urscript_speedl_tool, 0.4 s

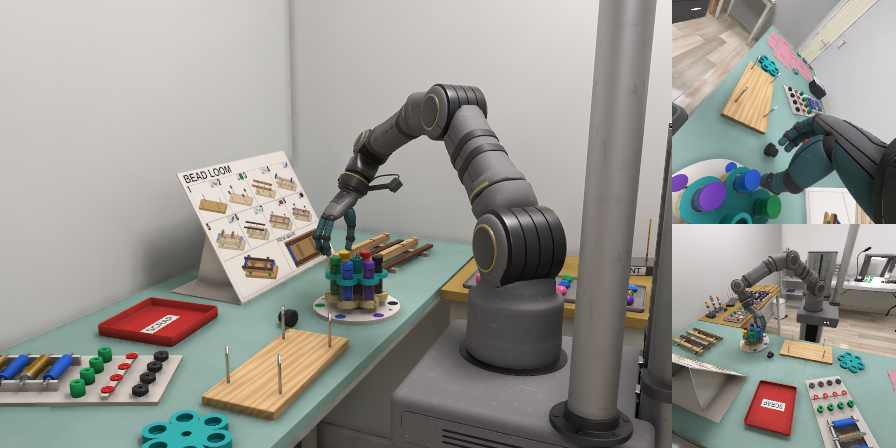R 0 351 1266, -1 100 0, -75 0 -66, 43, tips 13 11 105, 17 67 105, 3 67 106. Base. Camera 501, 0 23 97, 100 1 0

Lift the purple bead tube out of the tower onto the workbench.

speedl(in_tool([0.053, -0.100, 0.039, 0.02, -0.01, -0.13]), a=5)
rq_move(117)
set_thumb([0.000, 0.000, 0.000])
set_index([0.000, 0.000, 0.000])
set_middle([0.000, 0.000, 0.000])
set_base([0.000, 0.000, 0.000])
